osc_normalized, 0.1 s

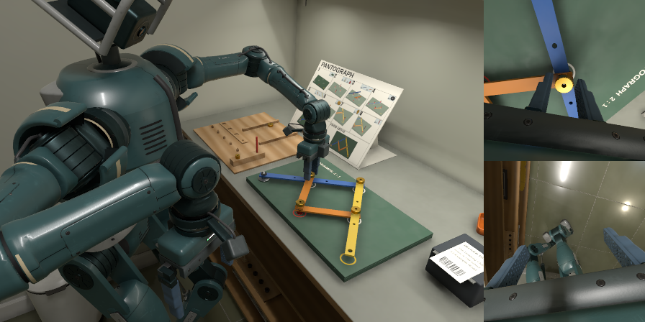R 311 -312 231, -1 0 -100, -38 -92 0, 110. L 454 288 62, 0 0 -100, 48 88 0, 34. Base. Camera 466 -663 676, -20 83 -52, 97 22 -3

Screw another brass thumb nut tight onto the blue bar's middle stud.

[0.000, 0.000, 0.000, 0.000, 0.000, 0.000, -1.00, 0.000, 0.000, 0.003, 0.000, 0.000, 0.173, 0.30, 0.000, 0.000, 0.000]
